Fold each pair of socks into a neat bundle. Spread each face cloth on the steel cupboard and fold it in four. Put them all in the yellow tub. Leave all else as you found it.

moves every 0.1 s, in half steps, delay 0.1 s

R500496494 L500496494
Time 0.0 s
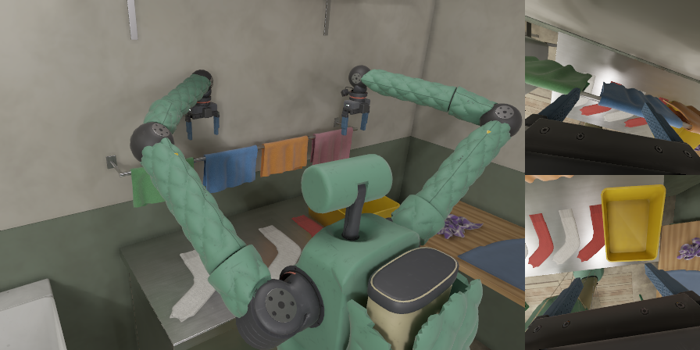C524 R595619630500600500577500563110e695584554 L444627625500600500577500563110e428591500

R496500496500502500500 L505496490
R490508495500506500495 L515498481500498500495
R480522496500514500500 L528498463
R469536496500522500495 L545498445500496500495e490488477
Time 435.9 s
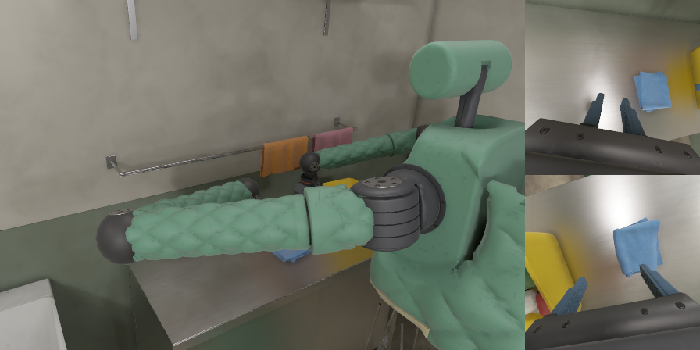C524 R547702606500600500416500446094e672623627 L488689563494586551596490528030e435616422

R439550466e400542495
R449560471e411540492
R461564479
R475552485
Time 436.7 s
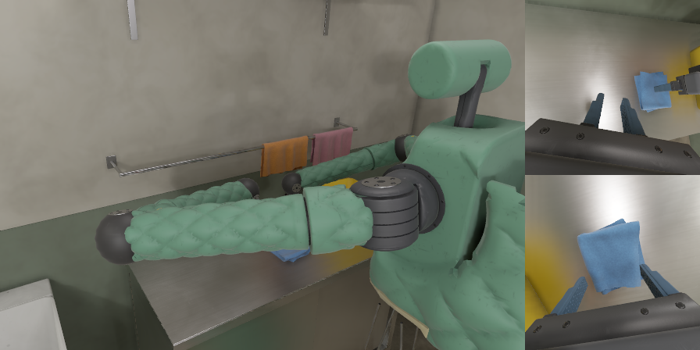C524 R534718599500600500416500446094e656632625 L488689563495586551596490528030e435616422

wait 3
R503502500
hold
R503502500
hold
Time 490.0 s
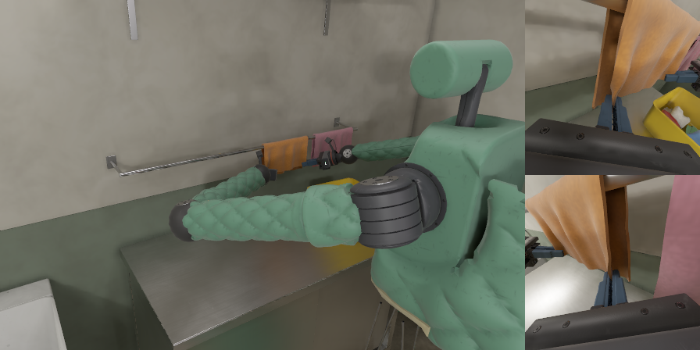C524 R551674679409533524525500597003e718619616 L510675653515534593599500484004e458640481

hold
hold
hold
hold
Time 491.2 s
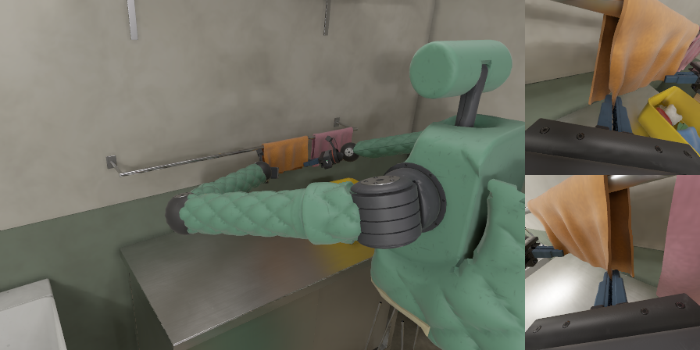C524 R554672675411542520526508596003e720611616 L513672648517542589598492485004e454629481

R527478450473502479500 L533478448470500482500
R526472451474502481500 L535478449470502482500
R525472450472500482500 L535476449470502482500
R528466447472500482500 L535470443471502483500e507392529
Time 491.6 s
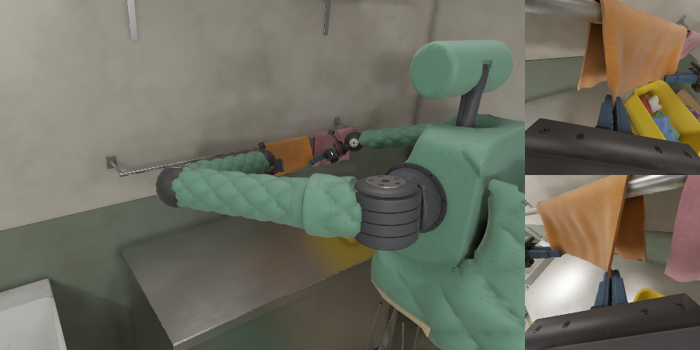C524 R560666665419557512530523593003e725606614 L519667638524556579596477488004e450608481

R529464443474500483500e483486511 L535466441474502483500
R529460443476500486500 L535462441475500485500
R526454443479500486500 L534456439476500486500
R526454440479500486500 L532456440479502486500
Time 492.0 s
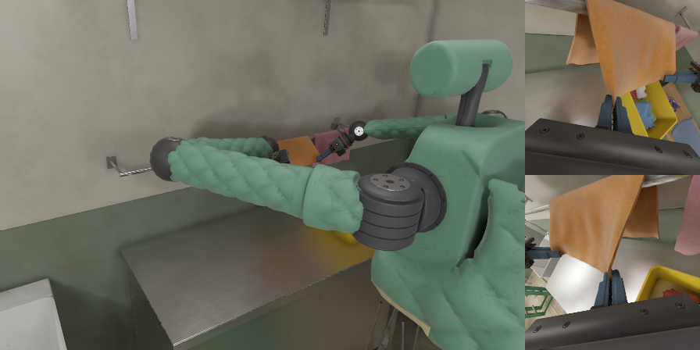C524 R566658654426567501533535588003e730602611 L525658627530566569593464493004e449591478

R525452442481500488500 L528454442479502486500
R525456442481500488500 L529456443479500486500e503486503
R525456442479500489500 L531454442481500488500
R525456442481500491500e478490515 L529456440482500489500
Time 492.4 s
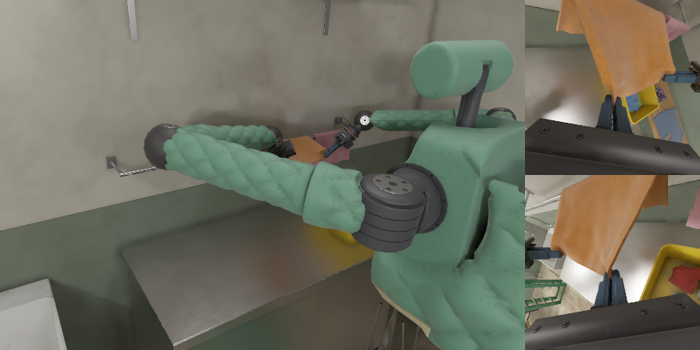C524 R571649643431572493537543583003e734599609 L531650617536571560590456498004e448584475

R526456440483500491500 L528458439485500489500
R525458436486500491500 L529460437486500491500
R525460436489498494500 L528462436489500494500
R527460437492498494500 L528462439492500494500e496502493
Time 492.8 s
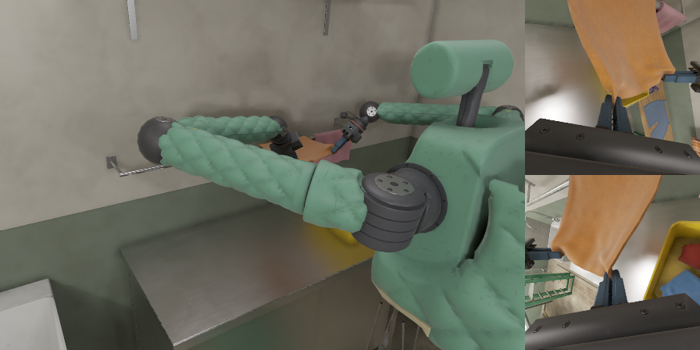C524 R577640631436575485540549578003e738596606 L537641604541575552587450503004e446578469

R527462437492500494500 L528464439492500494500
R525464436490500495500 L527464437492500494500
R525464436492500497500 L528464436492500494500
R522466439493500495500 L527466437493500495500e497506494
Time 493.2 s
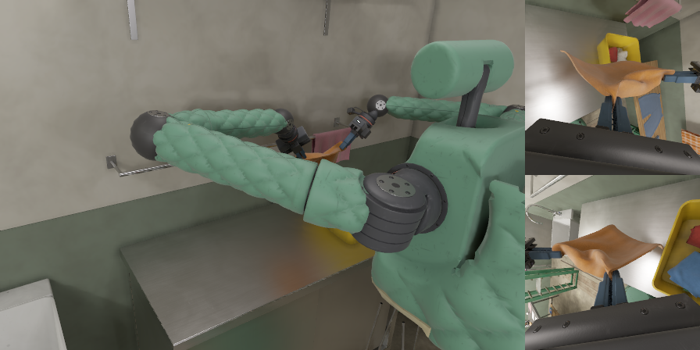C524 R584632617439577480541552574003e745595602 L543632590544576547585447506004e444572462

R521468440493500495500 L523470443493500495500e497502494
R516476453493500495500 L517478454494500497500
R511486471 L513486469494500497500
R505494485 L505494485
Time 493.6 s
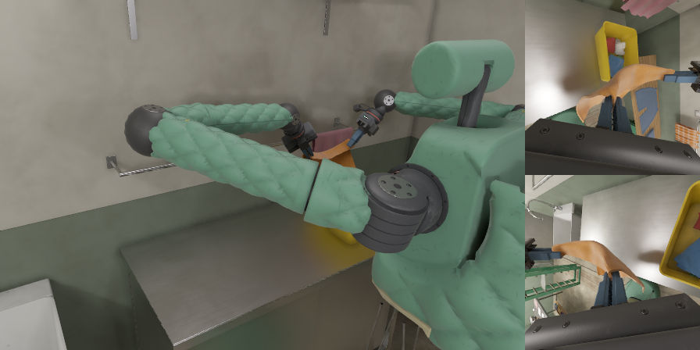C524 R587627608441578478543554573003e747594600 L547627581546577545584446508004e443569458

R500498494497500500500
hold
hold
hold
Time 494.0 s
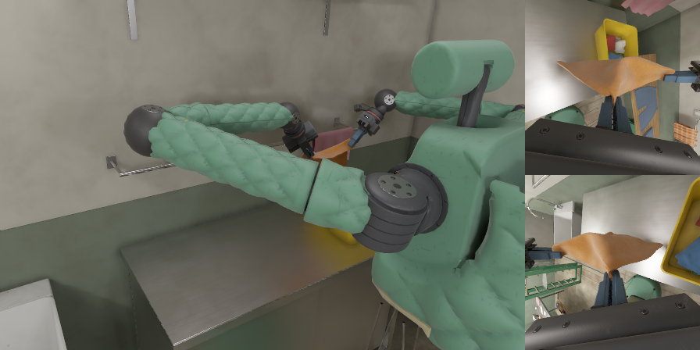C524 R587626607441577476543555572003e747594599 L547627581546577544583445508004e443569457

hold
R502498493 L503498494
R503498494 L503498494
R502498496 L502498496
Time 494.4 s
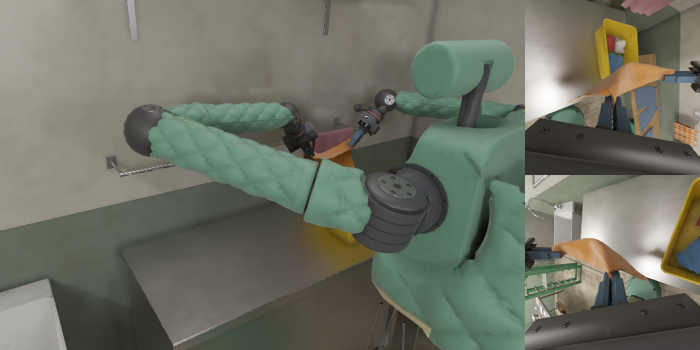C524 R588626607441577477543554572003e748594599 L547626580546577544583445508004e443568457

hold
hold
hold
hold
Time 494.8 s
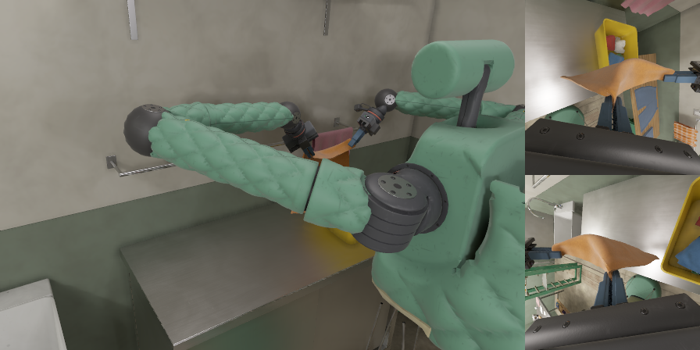C524 R588626607441577476543554572003e748594599 L547626580546577544583445508004e443568457

hold
hold
hold
hold
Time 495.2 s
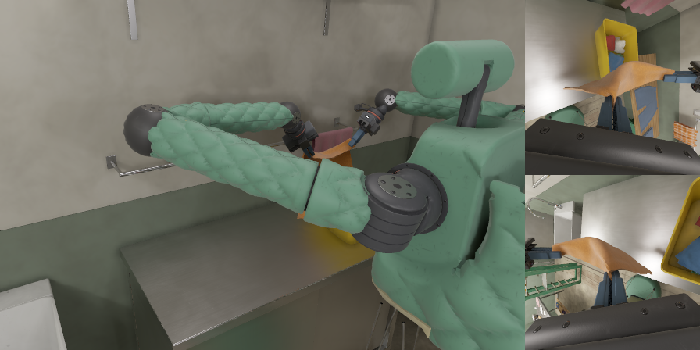C524 R588626607441577477543554572003e748594599 L547626580546577544583445508004e443568457

hold
R496498498 L496500498
R490500501 L492500500
R480500505501500501500 L481500504
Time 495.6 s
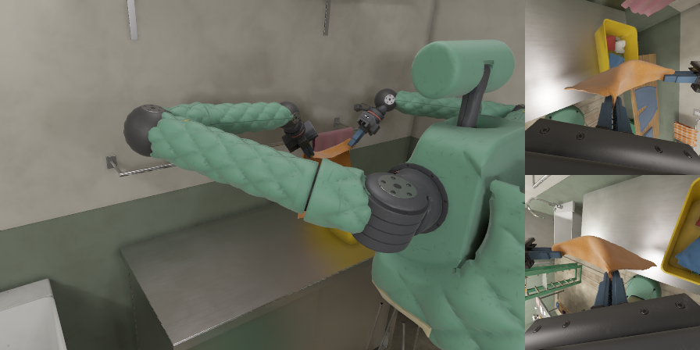C524 R587626607441577476543554572003e748594599 L547626581546577544583445508004e443568457

R470500509 L470502509503500500500
R460502513501500501500e432494550 L458504514
R450504516 L450506516503498500500
R443506520503502503500 L444506519503498500500e495536507
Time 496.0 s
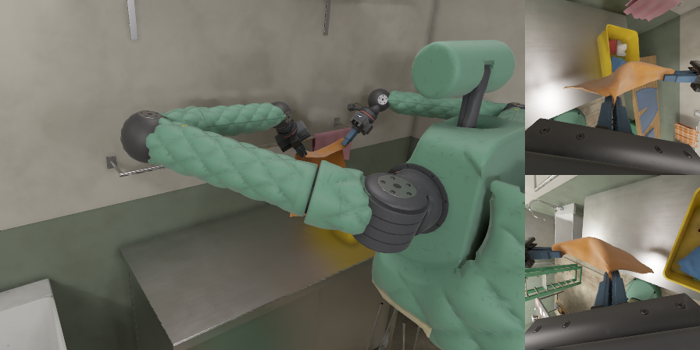C524 R578627611441577477542554573003e739593606 L538627584546577545583445508004e441573454

R440510520 L440508520504500502500
R438510519504500502500 L438510519503500503500
R437512517504500502500 L438512519503498503500
R437512517 L437512517
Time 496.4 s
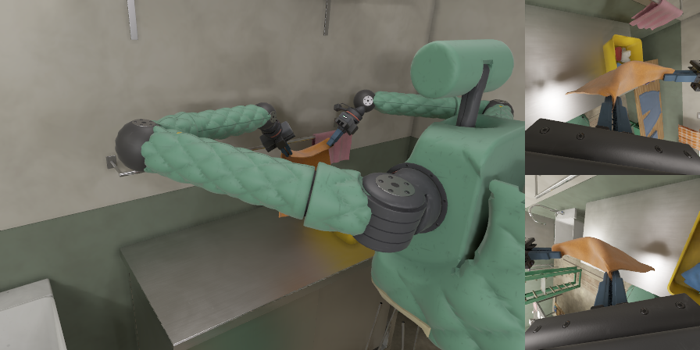C524 R565629616440577479542553574003e727593613 L525629589545576546584447506004e439576450

R437512517503502503500 L437516515503500500500e498542513
R437514512 L437516512503500500500e499538514
R436518510 L436516510e498544513
R437520509501500501500 L436520507501498501500
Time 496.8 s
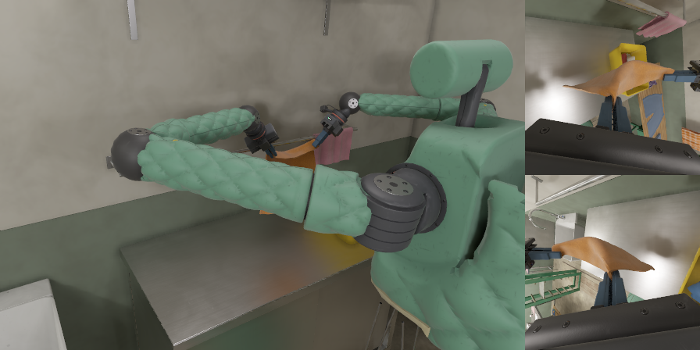C524 R551633619439577480541553574003e714593619 L511633592545576547585447505004e438580446

R437522506503500503500e405508536 L436524507
R437524506e401508534 L437524506503498500500
R437526506e400516533 L439526505503500500500
R439530505503500500500 L439530505
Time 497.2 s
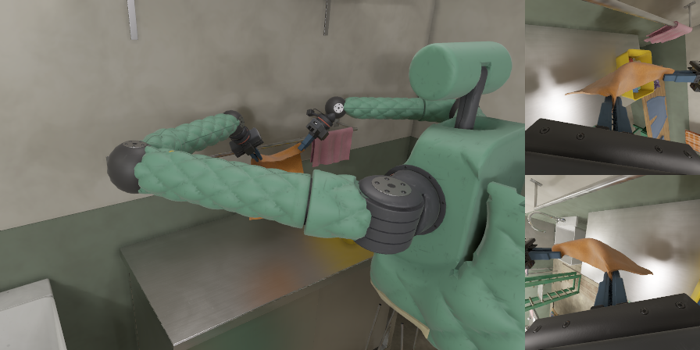C524 R539637621438576481541552575003e705593623 L499637594544576549585447505004e437585444

R442534508 L442534508501500501500
R446536512501502501500 L444538511501498501500
R447540513501502501500 L447538513501498501500
R453542517 L455544517e510546546
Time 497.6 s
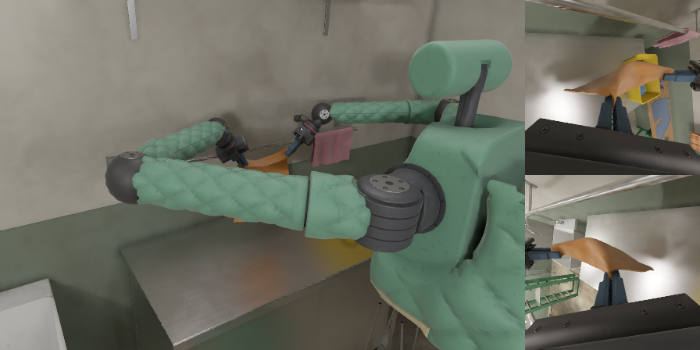C524 R525646624438576482541551576003e690596627 L485646597543576549585448505004e436592442

R458546520 L458546520
R468548519 L464546520
R472544517e427536510 L472546517
R481536515e432530509 L481538515
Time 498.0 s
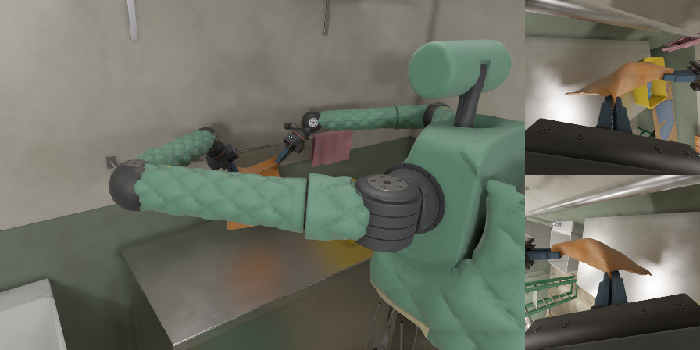C524 R518655628438576482540551576003e683600628 L477654601543576549585448505004e436596444

R487530509e443528506 L487530509
R491520505 L491518505501500501500
R496510501 L496510501
R499506499 L499508499
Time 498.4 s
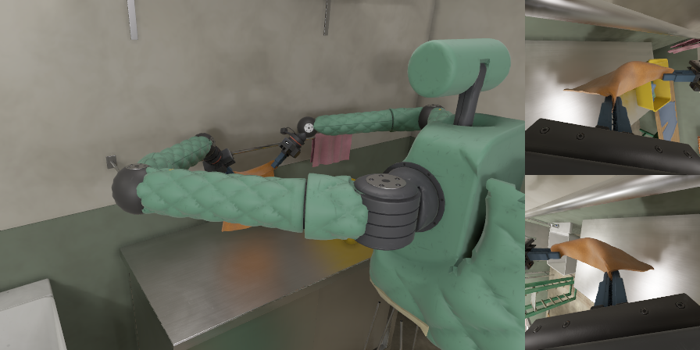C524 R515661631438576482540551576003e679602629 L475661603543575550586449504004e437600447

hold
hold
hold
hold
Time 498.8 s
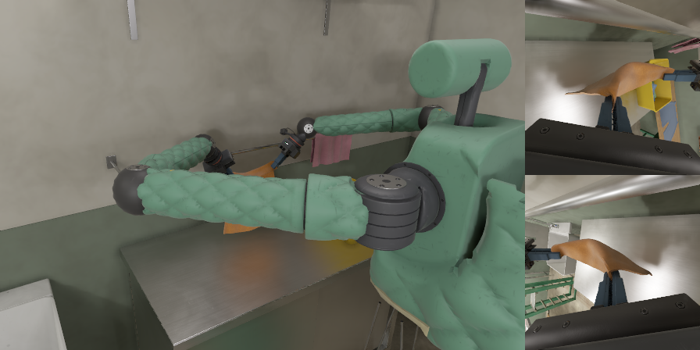C524 R515661631438576482541551576003e679602629 L474661604543576550586449504004e437600447

hold
R501502499 L500500500
hold
hold
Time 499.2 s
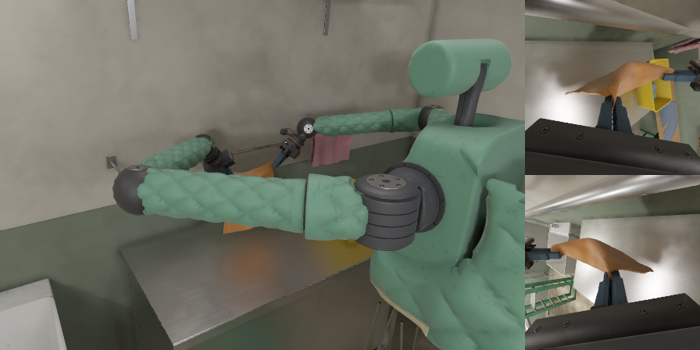C524 R515661631438576482541551576003e679602629 L474661604543576550586449504004e437601448

L499500499
hold
L500500497
hold
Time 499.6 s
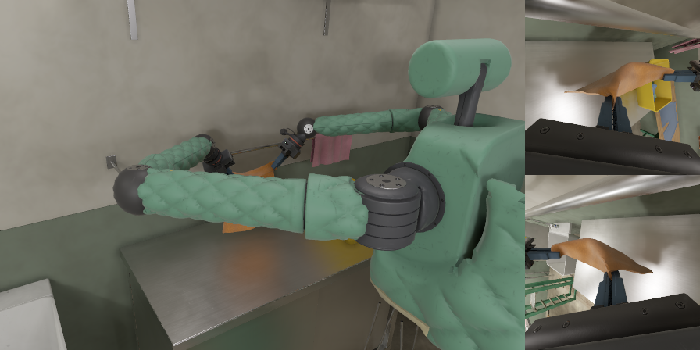C524 R515661631438576482541551576003e679602629 L474661604543576550586449504004e437601448

hold
hold
hold
hold
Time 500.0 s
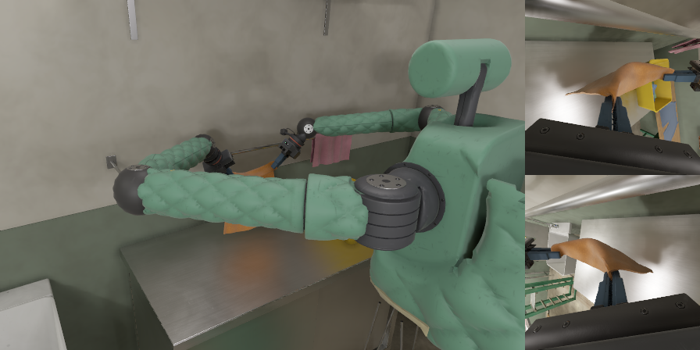C524 R515661631438576482541551576003e679602629 L474661604543576550586449504004e437601448

hold
R500500497
hold
hold
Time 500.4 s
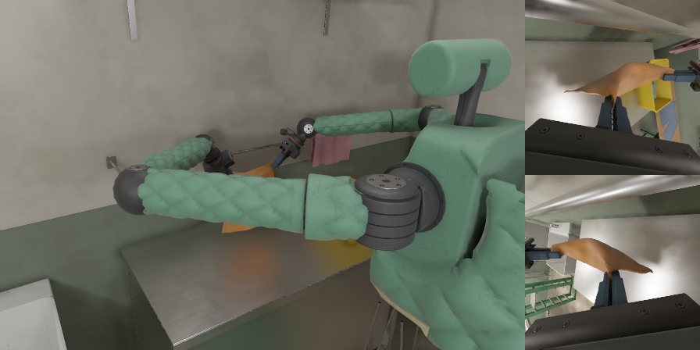C524 R515661631438576482541551576003e679602629 L474661604543576550586449504004e437601448

hold
hold
hold
hold
hold
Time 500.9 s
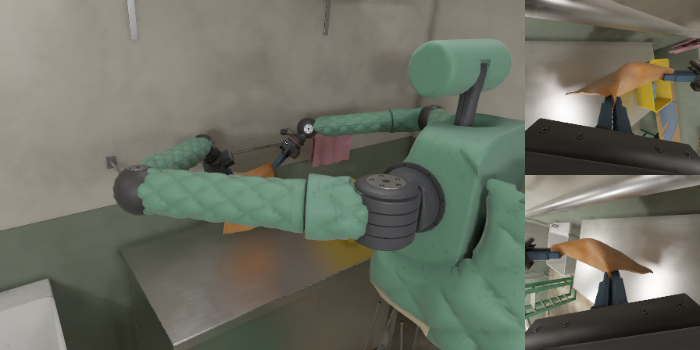C524 R515661631438576482541551576003e679602629 L474661604543576550586449504004e437601448

hold
hold
hold
R503502492 L503502492
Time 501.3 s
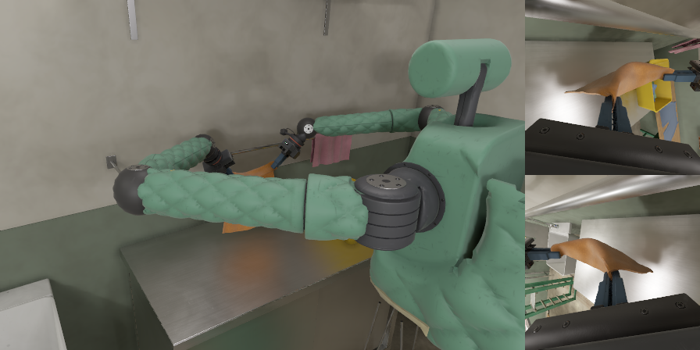C524 R515661631438576482541551576003e679602629 L474661604543576550586449504004e437601448

R506508486 L503508486499500499500
R511514476497498500500 L505516473497500497500
R515522467496498498500 L510522464494500497500
R520528460494500497500 L513528458494500497500e505528514
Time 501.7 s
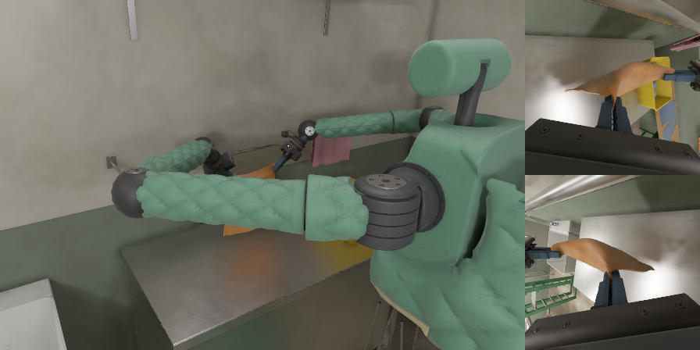C524 R517663628438576481540552575003e680603628 L475663601544576549585448505004e437602446

R523532454493500495500 L515532454493500495500
R524536453493498495500e474528502 L519536453493498495500
R524536456493498495500e474528502 L523536457493498495500
R526536457494500497500e474528502 L524538458493500495500
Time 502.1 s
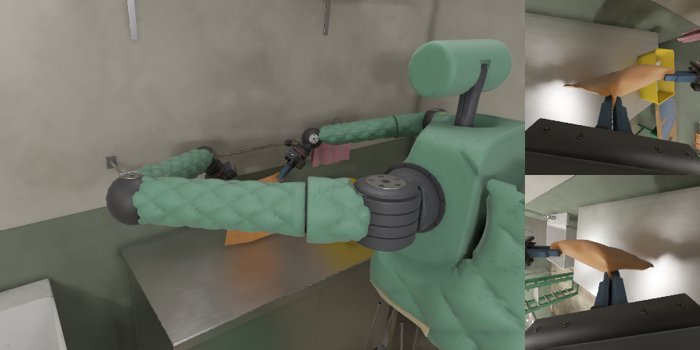C524 R522670620440577477541554573003e683605628 L479670592546577545584446508004e436603440

R527540459493500495500 L524540458493500495500
R526538457493500495500 L527538459493500495500
R524538458493500495500 L526538460493500495500
R526540457493500495500 L526540457493500495500e506532521
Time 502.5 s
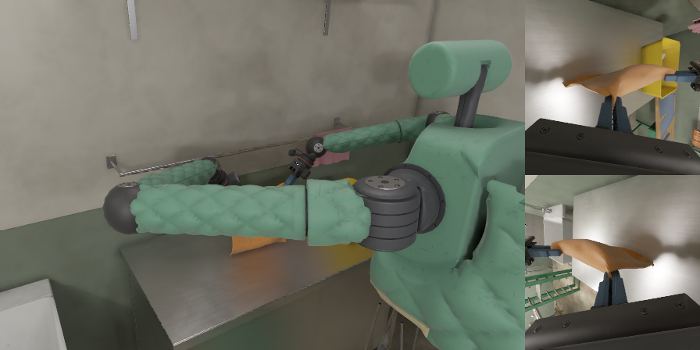C524 R528679610443577473543557571003e686609627 L485679583549577541582443510004e435607435

R526542460493500495500 L524540458493500495500
R524540461494500497500 L524538458493500495500
R526540460494500497500e474526502 L523540460493500495500
R526542460493500495500 L524542458493500495500
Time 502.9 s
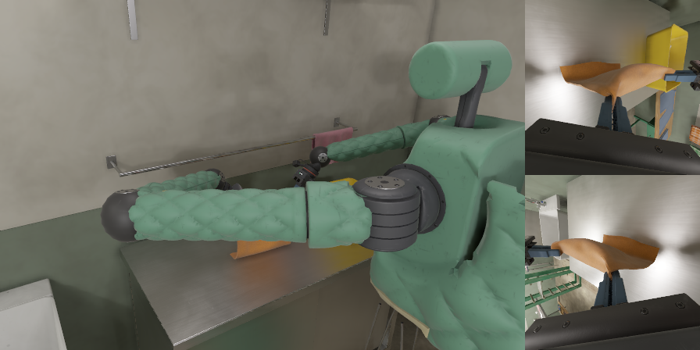C524 R533688602445577469544559568003e689612626 L490688574551577537580441513004e435610431

R523538460493500495500 L526542460494500497500
R524540458493500495500 L526540460494498497500
R526540460493500495500 L524538461493498495500e506530519
R527542459493500495500 L524540458493500495500e506530519
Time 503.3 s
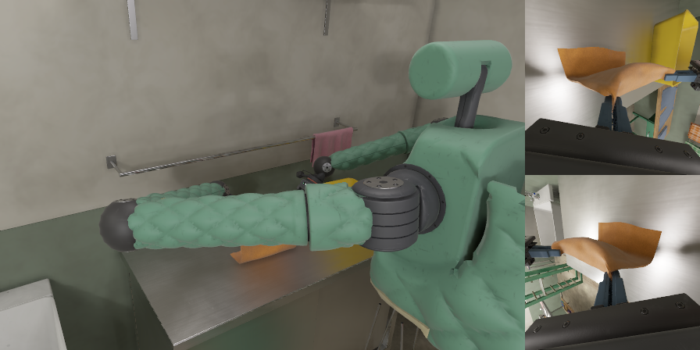C524 R537695595447577466546560566003e690615626 L495695567553578535578440515004e435613428

R526540460496500496500 L524540458493500495500
R526542457495500494500 L526540457493500495500
R524540458493500495500 L526538460493500495500
R524538458494502497500 L524540458492500497500
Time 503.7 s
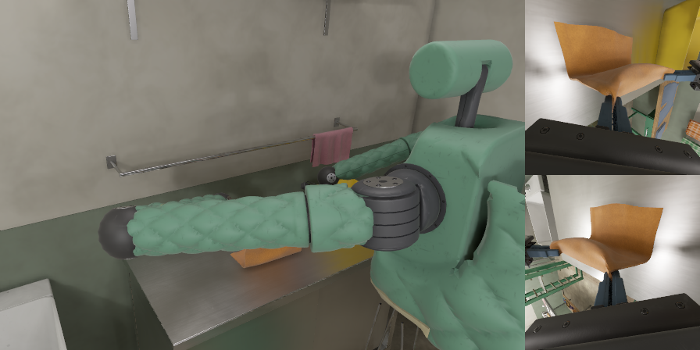C524 R543704587450578462548561563003e691618625 L500703559555577531576438518004e435616425

R526538460494502497500 L524540458493500498500e506532516
R527540459493500495500 L526540457494500497500e506530516
R527540459493500495500 L526538460493498495500e506530516
R526540457493500495500 L526538460493498495500e506532516
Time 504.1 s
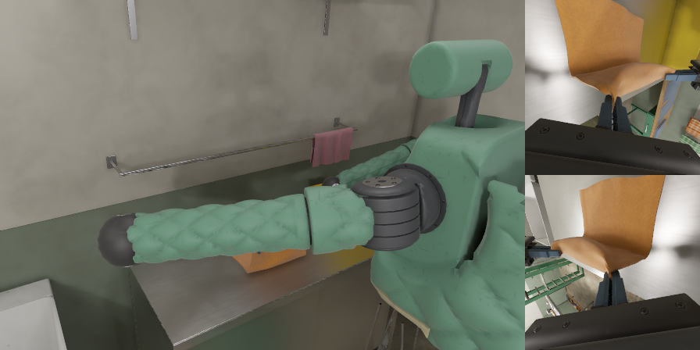C524 R549713578452577459550563560003e693623623 L506712550557577527575437522004e436619422

R526540457495500494500e474526502 L527540459493500495500
R527538459496500496500e476526500 L527538459494500497500
R527538459494500497500e479528498 L526538457493500495500
R527540456493500495500 L526538457493500495500
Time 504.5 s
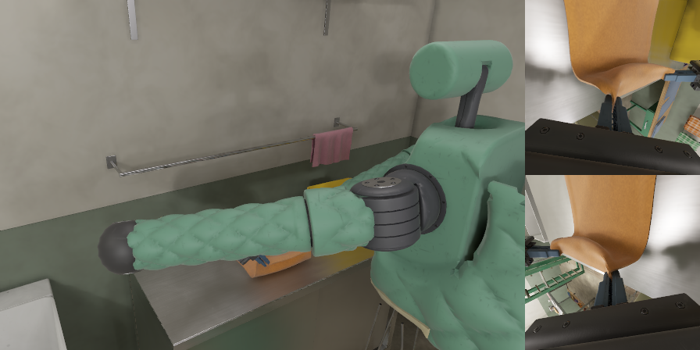C524 R553720571454577456551564558003e693626623 L511719543559577524573436524004e436622420

R527538456493500495500 L526538457493500495500
R529538454493500495500 L527538456493500495500
R529536457493500495500 L527536456493500495500
R527536456493500495500 L527536456493498498500
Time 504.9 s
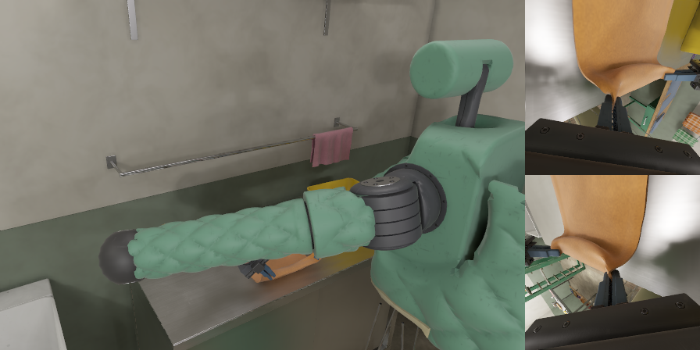C524 R559727562456576452553565554003e694630622 L516727534562576520571434527004e437626418

R526534457496500496500 L527534456493498498500
R527532459496500496500e477524499 L526530460493500495500e506526516
R524526464494502497500 L523526466494500497500
R517518474494502497500 L517520474496500498500
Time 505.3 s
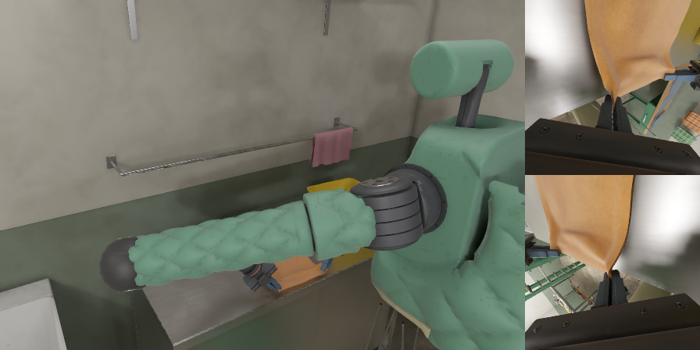C524 R564734554458575449555566552003e695634620 L521734526564575517569434530004e437629415

R511512482497500497500 L511512482
L506506492499500499500
hold
R503502497
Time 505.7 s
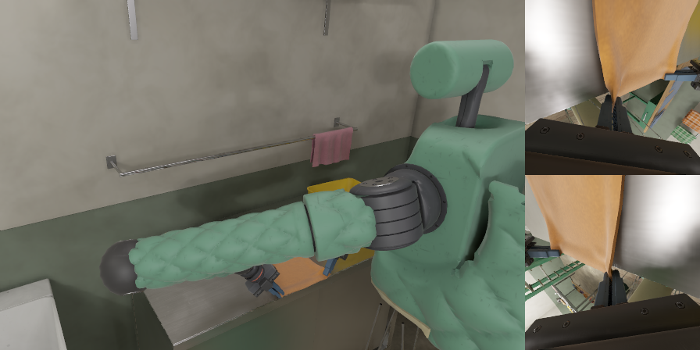C524 R566736551459575447556566550003e695636620 L523736523565574516569434530004e438630415

hold
hold
hold
L503502497
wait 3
R503498497500500500517 L502500496500500500516
R503496497 L502496496
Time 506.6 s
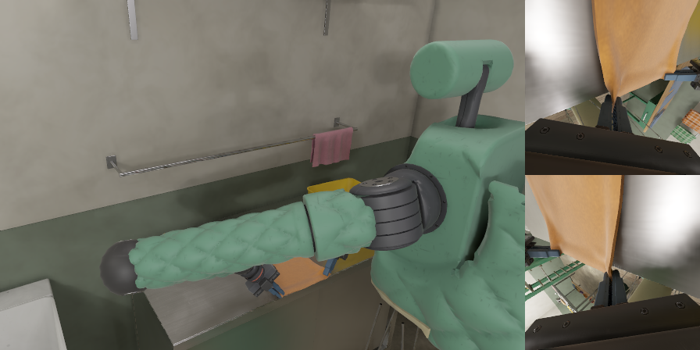C524 R566736551459575447556566550003e695636620 L523736523565574516569434530009e438631415

hold
R503500497 L500500497
R506502500 L496502496
R510502502 L489502491
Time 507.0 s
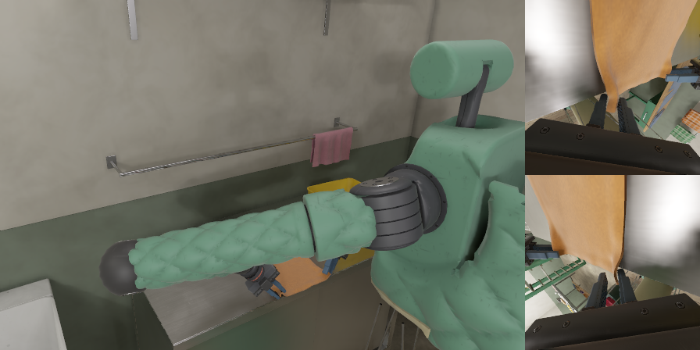C524 R567735552459574447556566550020e696635620 L523735523565574516568434530020e438630414

R517500506 L479500484
R524498508503500500504 L473498476500500503504
R529496511506498500500 L467496473501502504500
R531494513510494499500 L467494473502506509500e499492499
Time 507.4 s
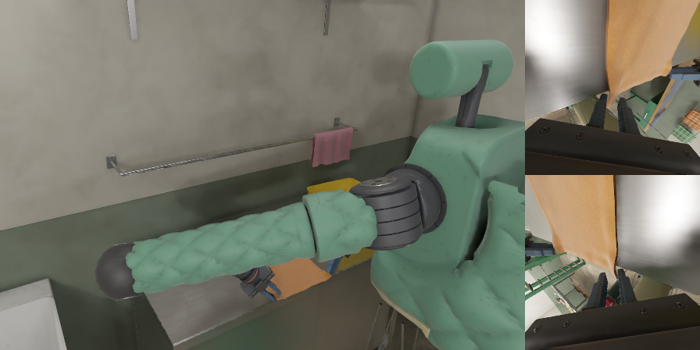C524 R571734554459575448555565552020e701634619 L517734519564575516569434530024e438629408

R527490508514488498500 L471492475505512514500e495484507
R524490505520484498508 L480488478506516519503
R517492498523482498500e467486514 L491490484509518522500
R510494490526480498500 L500494489509520524500
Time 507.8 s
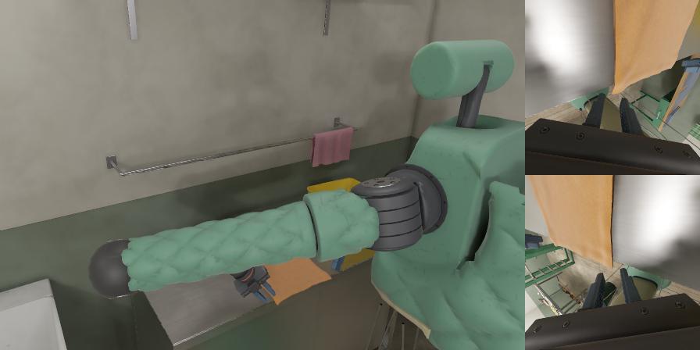C524 R575732556464581454551559563028e703631619 L513732515557581514578441521027e437624405

R505496487528478498500 L506496492509522527500
R506496486530478497500 L510496490509522527500
R506496486530478497500 L510496490510522526500
R505496485528478498504 L510498490512522527504
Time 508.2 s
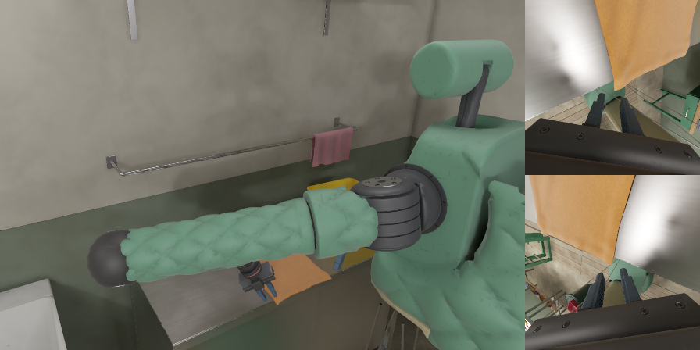C524 R576731554471589466540544581028e698628621 L513731513543589512590456504027e436620408

R506498486528478498500 L512498489512522527500
R505498485528478498500 L512498489510524526500
R503500486528478498500 L510500490510522526500e499494550
R503500489530478497500 L510500493509522527500e498498548
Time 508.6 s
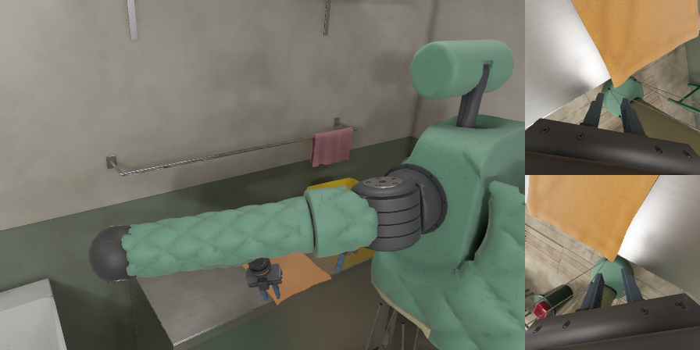C524 R577730551476596483524523594032e689629623 L515730511526596514596477484031e435618412

R502500490530478497500 L510500496509522527500e501504548
R502500490528478498503 L509502498510522526504e503508544
R500502492528478498500 L509502498510522526500e500504541
R500504492527478497500 L509502498512522527500e501506543
